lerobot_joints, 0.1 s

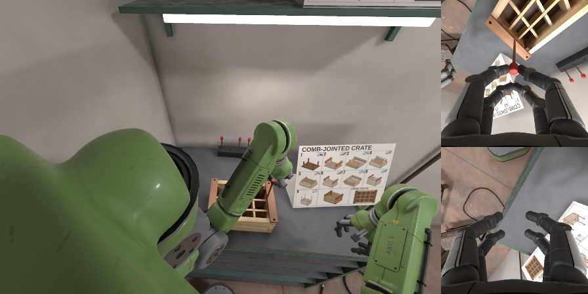R joints -15 2 70 36 128 138 66, 545 -76 166, 0 0 -100, 23 97 0, 38, tips 18 -27 147, 18 27 147, -18 26 147, -18 -26 146. L joints 2 -32 83 88 107 165 12, 463 206 297, 36 -1 -93, 2 100 -1, 9, tips 18 11 146, 18 -14 146, -18 -6 146, -18 4 146. Torso joints 840. Base. Head 50 46. Camera 86 62 809, 45 53 -72, 76 -65 0
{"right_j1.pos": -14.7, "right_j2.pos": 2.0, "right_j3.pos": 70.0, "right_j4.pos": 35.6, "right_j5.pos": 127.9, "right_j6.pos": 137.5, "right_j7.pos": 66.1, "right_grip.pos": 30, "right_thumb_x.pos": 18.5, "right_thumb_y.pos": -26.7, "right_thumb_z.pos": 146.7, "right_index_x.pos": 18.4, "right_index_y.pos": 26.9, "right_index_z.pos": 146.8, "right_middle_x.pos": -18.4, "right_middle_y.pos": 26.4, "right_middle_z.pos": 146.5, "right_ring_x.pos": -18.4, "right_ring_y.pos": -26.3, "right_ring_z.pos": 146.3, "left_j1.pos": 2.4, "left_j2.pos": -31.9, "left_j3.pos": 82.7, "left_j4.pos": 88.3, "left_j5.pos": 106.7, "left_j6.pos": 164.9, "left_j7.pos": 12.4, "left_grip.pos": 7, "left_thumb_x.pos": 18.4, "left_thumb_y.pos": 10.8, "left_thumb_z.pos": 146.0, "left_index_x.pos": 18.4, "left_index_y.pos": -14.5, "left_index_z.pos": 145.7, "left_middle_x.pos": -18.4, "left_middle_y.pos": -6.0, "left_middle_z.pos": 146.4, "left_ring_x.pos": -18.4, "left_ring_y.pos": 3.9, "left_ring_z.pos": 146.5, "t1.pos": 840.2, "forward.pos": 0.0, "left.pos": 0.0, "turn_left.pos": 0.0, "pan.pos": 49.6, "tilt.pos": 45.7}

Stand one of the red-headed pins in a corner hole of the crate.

{"right_j1.pos": -14.7, "right_j2.pos": 2.1, "right_j3.pos": 69.8, "right_j4.pos": 35.6, "right_j5.pos": 128.0, "right_j6.pos": 137.5, "right_j7.pos": 66.1, "right_grip.pos": 30, "right_thumb_x.pos": 18.5, "right_thumb_y.pos": -26.1, "right_thumb_z.pos": 146.7, "right_index_x.pos": 18.4, "right_index_y.pos": 27.2, "right_index_z.pos": 146.8, "right_middle_x.pos": -18.4, "right_middle_y.pos": 26.5, "right_middle_z.pos": 146.4, "right_ring_x.pos": -18.4, "right_ring_y.pos": -25.8, "right_ring_z.pos": 146.2, "left_j1.pos": -5.9, "left_j2.pos": -36.6, "left_j3.pos": 84.8, "left_j4.pos": 90.5, "left_j5.pos": 104.2, "left_j6.pos": 165.1, "left_j7.pos": 17.2, "left_grip.pos": 0, "left_thumb_x.pos": 18.4, "left_thumb_y.pos": -5.9, "left_thumb_z.pos": 138.0, "left_index_x.pos": 18.4, "left_index_y.pos": 9.5, "left_index_z.pos": 134.6, "left_middle_x.pos": -18.4, "left_middle_y.pos": 19.5, "left_middle_z.pos": 131.5, "left_ring_x.pos": -18.4, "left_ring_y.pos": -22.0, "left_ring_z.pos": 130.5, "t1.pos": 840.2, "forward.pos": 0.0, "left.pos": 0.0, "turn_left.pos": 0.0, "pan.pos": 49.4, "tilt.pos": 45.7}
